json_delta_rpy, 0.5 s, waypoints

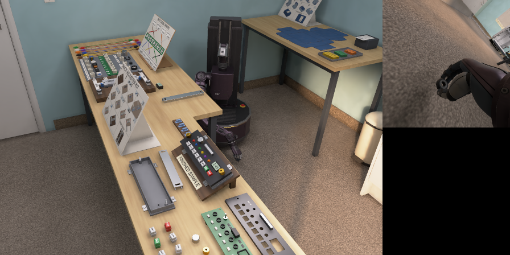R 429 157 67, 0 0 -100, 71 71 0, 22, tips 13 21 104, 21 56 106, 5 55 105, -8 34 49, -17 32 46. Base. Camera 2494 57 1707, -83 -10 -55, -12 99 0

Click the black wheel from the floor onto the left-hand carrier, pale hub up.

{"arm": {"position": {"x": 0.1, "y": 0.2, "z": 126.8}, "grip": 0.09, "thumb": {"thumb_x": 2.9, "thumb_y": 23.8, "thumb_z": -8.6}, "index": {"index_x": -2.1, "index_y": -11.4, "index_z": -3.2}, "middle": {"middle_x": -0.4, "middle_y": -11.5, "middle_z": -5.0}, "ring": {"ring_x": -0.1, "ring_y": 0.1, "ring_z": -0.5}, "little": {"little_x": 0.5, "little_y": 0.0, "little_z": 0.4}}, "base": {"forward": 0.1, "left": -0.1, "turn_left": 0.0}}
